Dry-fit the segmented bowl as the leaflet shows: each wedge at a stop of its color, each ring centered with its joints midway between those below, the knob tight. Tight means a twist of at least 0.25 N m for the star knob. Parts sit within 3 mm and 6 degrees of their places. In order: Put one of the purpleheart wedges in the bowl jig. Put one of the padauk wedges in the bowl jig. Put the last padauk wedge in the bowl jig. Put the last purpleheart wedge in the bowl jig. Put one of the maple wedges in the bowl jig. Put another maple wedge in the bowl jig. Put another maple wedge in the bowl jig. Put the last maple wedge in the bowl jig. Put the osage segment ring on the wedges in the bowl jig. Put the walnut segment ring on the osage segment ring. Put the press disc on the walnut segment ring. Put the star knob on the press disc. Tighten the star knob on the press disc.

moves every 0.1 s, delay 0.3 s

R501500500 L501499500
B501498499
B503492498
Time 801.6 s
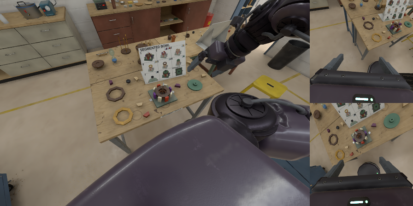C556 R548572336472590533596527507110e613533259 L374575238509573567600494493110e420535134 E461556

B507484496
B510475494
B514467492
L503499504 B516460490
B519454489
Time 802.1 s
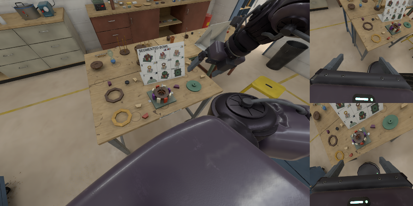C556 R548572337472590533596527507110e614533261 L375575238509573568600494493110e421535136 E461556

B521449488
B522445486
B523441485
B525438485
B526437485
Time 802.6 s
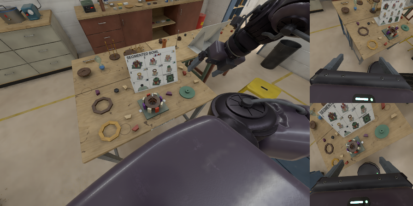C556 R548572337472590533596527507110e613533259 L374575238509573567600494493110e420535135 E461556

B526436484
B525437484
B525438484
B524441485
B522445487
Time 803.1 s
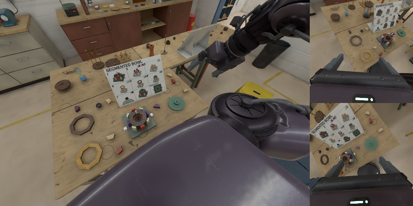C556 R548573336472590533596527507110e613533259 L374575237509573567600494493110e420534134 E461556

B520450488
B519455489
B516461490
B513468492
B510476494
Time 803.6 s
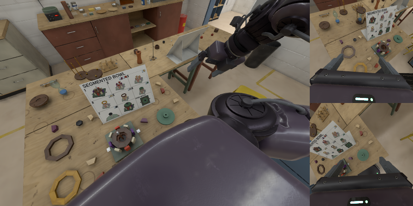C556 R548573336472590533596528507110e613533258 L374574237509573567600494493110e419534134 E461556

R499498496 B507484496
B503492498
hold
hold
hold
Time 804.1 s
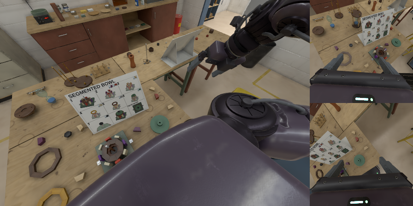C556 R548573336472590533596528507110e612533258 L374574237509573567600494493110e419534133 E461556

hold
hold
hold
hold
hold
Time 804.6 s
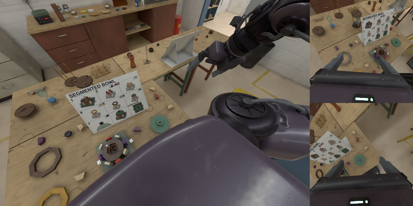C556 R548572336472590533596527507110e613533259 L374575238509573567600494493110e420535135 E461556

hold
E510500
E535500
E569500
E599500
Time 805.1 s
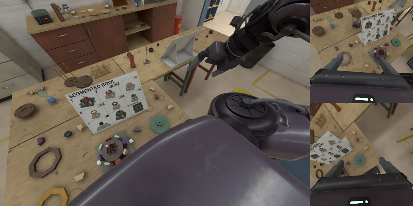C556 R549572336472590533596527506110e613533258 L374575239510573567599494492110e419535135 E461556

E614500
E610500
E587500
E553500
hold
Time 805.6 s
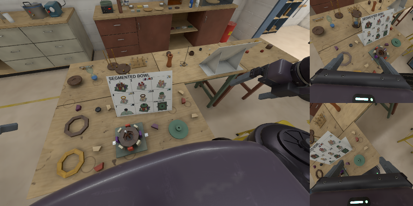C556 R592572301491590542588527460110e613533202 L392575297540573555584494446110e383534185 E489556

hold
hold
hold
hold
hold
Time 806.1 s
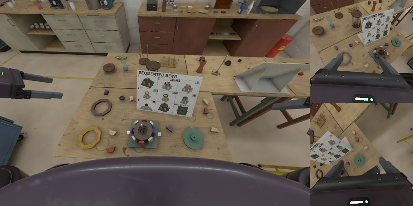C556 R603572283499590543579527445110e605533182 L406575316550573547573494432110e377534207 E500556

R501500505 L506503499
R503502513 L514508499
R505505523 L524515500
R506510531500500500460 L533520501500501500460
R507519536500500500460 L540525501500504500460
R508529536501500500460 L544528500500509501460
R507537531502499498500 L545530499500514501500
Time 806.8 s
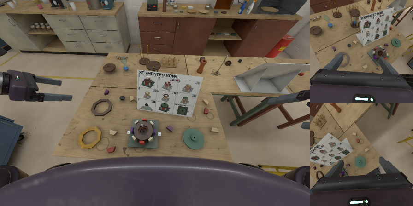C556 R605575293499590543579527445110e613529191 L416581316550573546572494431110e376536208 E500556

R505541526503499496500 L545530498500516501460
R503543521504498493460 L545529497500517501460
R503545518506497491465 L545529497500518502500
R502546517507497490500 L544529498500518502500
R500545517507497490500 L544529498500518501500
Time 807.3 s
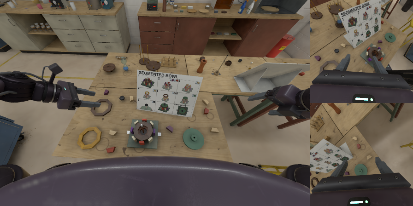C556 R608595309502589545581525447071e622529205 L440597316559575532553495415053e370541223 E500556

R499545518507497490500 L544530497500518501500
R498545519507497491500 L544530497501517502500e511534552
R497544520507498491500 L544529497501517502500e517531552
R496543521507498491500 L544529497501518502500
R495542523507498491500 L543530497501518502500
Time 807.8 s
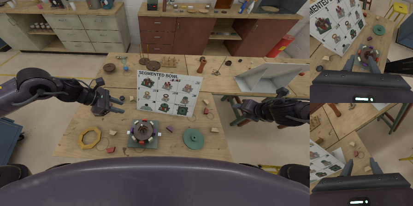C556 R608621320514581556588516455051e628534218 L465614315564576511521496402041e371559252 E500556

R494541525508498491500 L543530497501517501500
R492538526508498491500 L542529497501517501500
R490536527508498491500 L542529496501518501500
R488532527507498492500 L541529496501518501500
R488529524506499493500 L541530497502517501500
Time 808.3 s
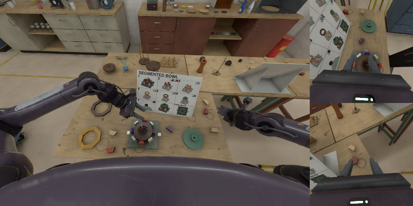C556 R605645333525570567591507459051e632550237 L489631314562578490487498401041e387574277 E500556

R488523518506499494500 L540530497502517501500
R488517511505499496500 L540530496502517501500
R492511505503500497500 L537529496502516501500
R496506502 L533528496501515501500
L526525496501513501500
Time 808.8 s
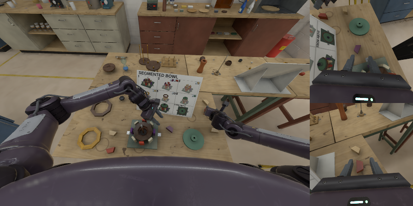C556 R598660345530560574592501462051e627570251 L512648313553580472454499411041e412582295 E500556

R499499499 L518520497502510500500
L509514498501505500500
L502508498501502500500
L499503498
L499500499
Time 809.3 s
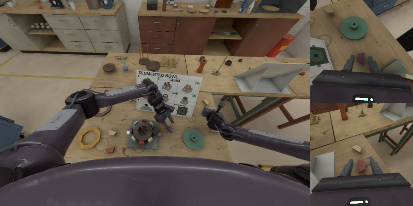C556 R597662345531559575592500461051e625573252 L525661312545581462436500423041e432584301 E500556

hold
hold
hold
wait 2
R498498498 L498499498
hold
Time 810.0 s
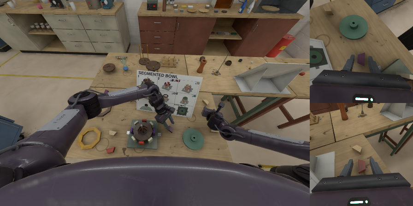C556 R597662346531559575592500462051e626573252 L525662312545581462436500423041e433584301 E500556

hold
L499499499
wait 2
L500503498
L500508498
L501514497
L502516497500499500500e509502501
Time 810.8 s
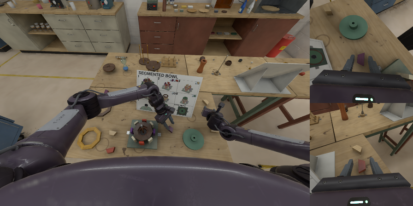C556 R597661345531559575592500462051e626573252 L525663311545581462436500423041e433584301 E500556

L501516497e508499502
L500512498500500500460e507499502
Re500498503 L499508499500500500460
L499504499500500500460
hold
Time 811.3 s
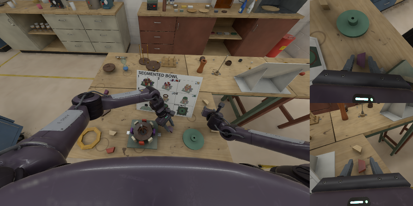C556 R597661345531559575592500462051e626572252 L526671311545581462436500423041e436585301 E500556

L499500499500500500462
hold
hold
hold
hold
hold
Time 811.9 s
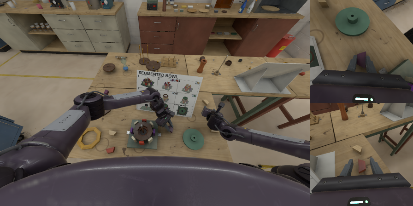C556 R597661345531559575592500462051e626572253 L526672311545581462436499423026e437585301 E500556

L499496499501499500500
L499492499501498500500
L498490499500493500500
L497488499500488500500
L497486500500484499500
L497485501500483499500
L496485501500482499500
L496485500500482499500
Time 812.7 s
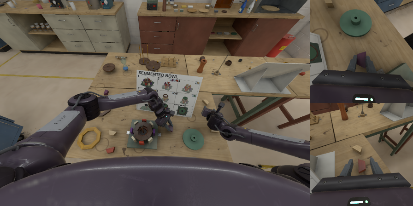C556 R597661345531559575592500462051e626572253 L526667311549581469447500415026e427586298 E500556

L495485500500482500500
L495485500500482500500
L494485501500482499500
L493485501500482499500
L493486500500482500500
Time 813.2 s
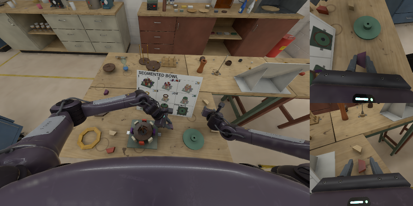C556 R597661345531559575592500462051e626572253 L524659312557581488479500402026e415589293 E500556

L493486500500482500500
L492487499500482500500
L491487499500482500500
L490487499500482499500
L488488499500482499500
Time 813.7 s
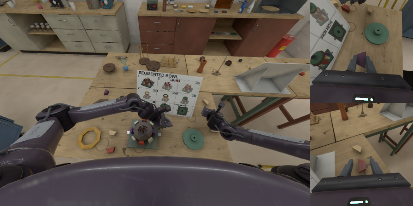C556 R597661345531559575592500462051e626572253 L521652312558581508514500401026e407590287 E500556

L488489498500482500500
L487490497500482500500
L486492496501482500500
L485494496501482500500
L485495495500482500500
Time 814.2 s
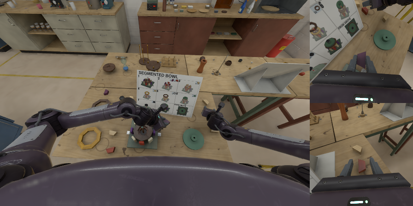C556 R597661345531559575592500462051e626572253 L515645312553580528547499412026e402590282 E500556

L484496494500482500500
L484499494500482501500
L484501494500482501500
L485503493500482500500
L485505492500482500500
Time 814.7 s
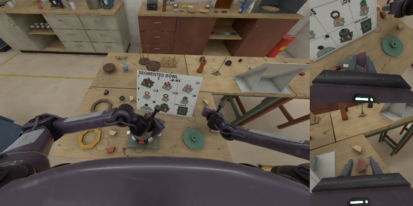C556 R597661346531559575592500462051e626572253 L507643310540580544575500433026e401593279 E500556

L485507492500482500500
L486507493500482500500
L487508493500482500500
L488509494501483500500
L490508496501486501500
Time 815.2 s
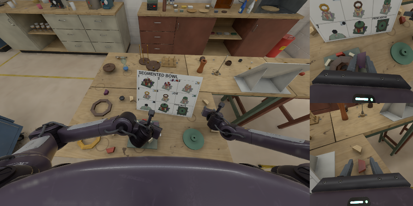C556 R597661346531559575592500462051e626572253 L499645306523580555593500463026e404603271 E500556

L492507497500488501500
L494507497500490500500
L495506498500493500500
L497505499500496500500
L499504499
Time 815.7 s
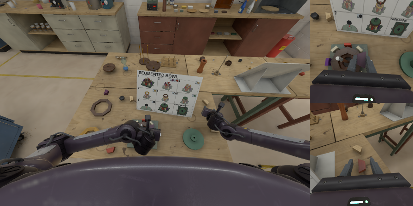C556 R597661346531559575592500462051e626572253 L494650304506581559599500490026e407608266 E500556

hold
hold
L499500498
hold
hold
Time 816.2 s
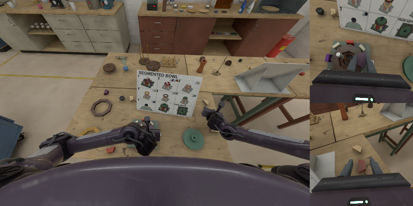C556 R597661346531559575592500462051e626572253 L493652304503580559600500495026e407608266 E500556

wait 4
R500503501501499500500 L499502500500500499500
R501508503 L500505500
R501514504 L500506500
R501517505500499500500 L500507500
R501515504 L500506499
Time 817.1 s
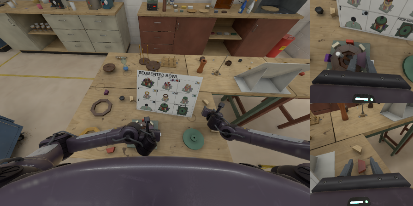C556 R598663347531558575593500462051e626573254 L493653304503580559600500495026e407606269 E500556

R500512501500500500460 L500505499
R499508500500500500460 L500503499
R500504499500500500460 L499502499500500500510
R499501499
R499500499500500500463 L499500499
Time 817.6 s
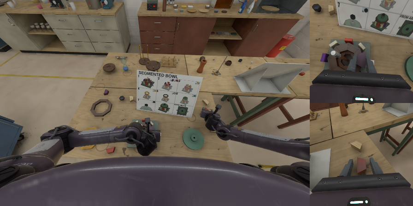C556 R598671348530558576593500463051e623578257 L494656304503580559600500495026e408604273 E500556

hold
hold
hold
hold
hold
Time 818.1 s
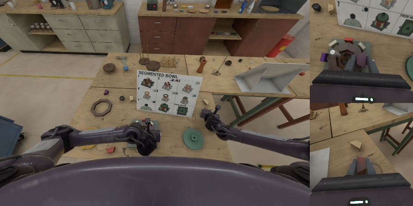C556 R599672349530558575593500463025e623578257 L494657305503581559600500495036e408604273 E500556

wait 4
R499495499 L499496499
R498489498500498500500 L500491499
R497477496501493500500 L501483501
R496468492501488500500 L501476506501500499500
R489464486500485500500 L498473520
R480465480500483499500 L494474534503500500515
R472470477500482499500 L485479541503500500500
